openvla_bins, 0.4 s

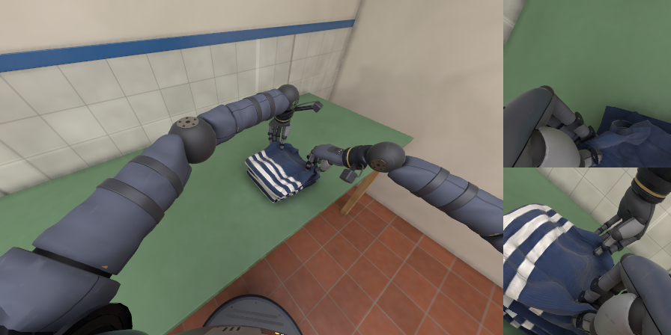R 208 7 588, -17 52 84, -59 -73 33, 1, tips 16 38 126, 22 53 127, 4 54 127, -13 48 122, -28 49 109. L 123 -92 686, -1 86 51, -5 51 -86, 1, tips 14 -34 125, 20 -51 126, 1 -50 127, -13 -48 122, -28 -49 110. Head 7 46. Camera 521, 0 -70 -72

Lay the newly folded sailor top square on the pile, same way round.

128 130 134 130 128 128 0 128 128 128 128 128 128 128 128 128 128 128 128 128 128 128 126 130 134 128 128 128 0 128 128 128 128 128 128 128 128 128 128 128 128 128 128 128 128 128
